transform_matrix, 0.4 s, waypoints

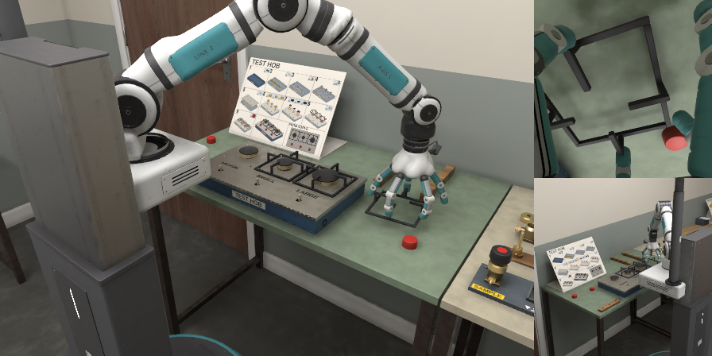R 535 -428 50, 0 0 -100, -91 -41 0, 124, tips 0 -74 147, 91 -29 145, 37 50 147, -43 60 146, -92 -30 144. Base. Camera -418 -760 632, 68 57 -47, 63 -77 -3
matrix: 0.405 -0.914 0.002 0.535 -0.914 -0.405 -0.005 -0.428 0.005 0.001 -1.000 0.050; gripper: 0.124; thumb: 0.000 -0.074 0.147; index: 0.091 -0.029 0.145; middle: 0.037 0.050 0.147; ring: -0.043 0.060 0.146; little: -0.092 -0.030 0.144
base: 0.000 0.000 0.000

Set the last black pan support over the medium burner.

matrix: 0.405 -0.914 0.000 0.534 -0.914 -0.405 -0.002 -0.421 0.002 0.001 -1.000 0.107; gripper: 0.109; thumb: 0.000 -0.066 0.147; index: 0.090 -0.029 0.145; middle: 0.037 0.051 0.147; ring: -0.038 0.048 0.147; little: -0.090 -0.029 0.145
